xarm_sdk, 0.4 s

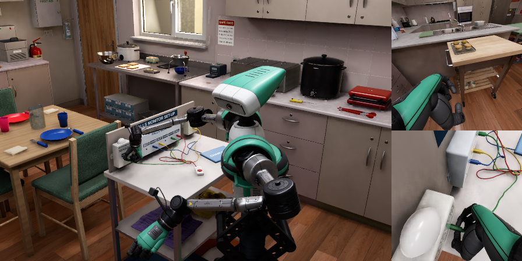R 635 -429 66, 63 11 -77, -53 -66 -53, 1, tips 15 36 105, 19 58 108, 7 45 63, -10 43 56, -22 42 51. L 418 436 165, 44 -26 -86, -50 -86 0, 13, tips 17 -27 107, 17 -67 108, 7 -44 74, -10 -41 66, -21 -39 60. Base. Camera 192 1443 998, 3 -93 -37, -100 -3 1
right.set_servo_cartesian([634.9, -429.2, 65.9, -145.7, -21.1, -52.6])
right.set_gripper_position(8)
right.move_thumb(15.2, 35.7, 105.3)
right.move_index(18.6, 57.7, 107.7)
right.move_middle(6.7, 45.4, 62.7)
right.move_ring(-9.9, 43.0, 55.5)
right.move_little(-21.9, 41.7, 50.6)
left.set_servo_cartesian([417.8, 435.9, 165.1, 179.9, -30.7, -30.1])
left.set_gripper_position(118)
left.move_thumb(16.9, -27.0, 106.6)
left.move_index(17.3, -66.8, 107.8)
left.move_middle(6.5, -44.0, 74.1)
left.move_ring(-10.0, -40.6, 65.7)
left.move_little(-21.4, -39.1, 59.6)
base.move(0.0, 0.0, 0.0)

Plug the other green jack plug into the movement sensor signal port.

right.set_servo_cartesian([633.0, -428.2, 66.5, -145.7, -21.0, -52.4])
right.set_gripper_position(0)
right.move_thumb(17.7, 42.4, 102.6)
right.move_index(19.7, 48.5, 104.1)
right.move_middle(6.7, 45.4, 61.7)
right.move_ring(-10.0, 42.5, 55.9)
right.move_little(-21.4, 41.4, 51.3)
left.set_servo_cartesian([418.2, 436.0, 164.8, 179.9, -30.7, -30.1])
left.set_gripper_position(115)
left.move_thumb(16.9, -27.1, 106.6)
left.move_index(17.9, -66.5, 107.7)
left.move_middle(6.5, -43.8, 73.7)
left.move_ring(-10.1, -40.7, 65.4)
left.move_little(-21.2, -39.2, 59.7)
